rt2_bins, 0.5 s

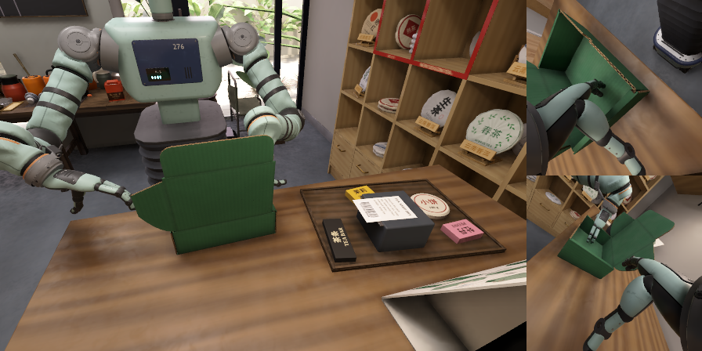R 519 -150 970, 7 20 -98, 33 92 21, 81, tips 13 -31 89, 18 110 90, 4 111 91. L 475 201 893, 12 48 -87, -16 87 46, 81, tips 13 31 89, 20 -114 86, 2 -108 92. Base. Camera 1007 63 1336, -81 20 -55, 25 97 0

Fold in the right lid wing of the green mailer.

0 174 146 128 137 125 142 0 128 128 128 128 128 128 128 128 128 129 128 128 128 128 128 0 128 128 128 126 131 130 129 126 127 128 128 128
